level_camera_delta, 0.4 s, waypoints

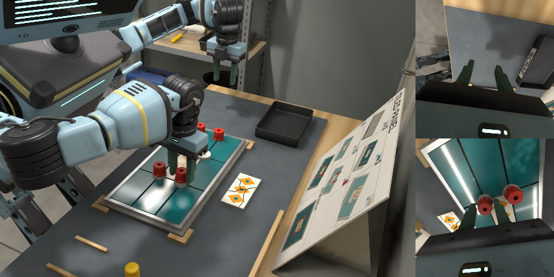R -38 600 751, 0 100 0, -83 0 56, 39. L 74 544 1159, 1 100 0, 86 -1 -51, 47. Base. Camera 666, 2 55 83, 100 -4 0

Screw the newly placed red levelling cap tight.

R500500500500388500500 L500500500 B500500500
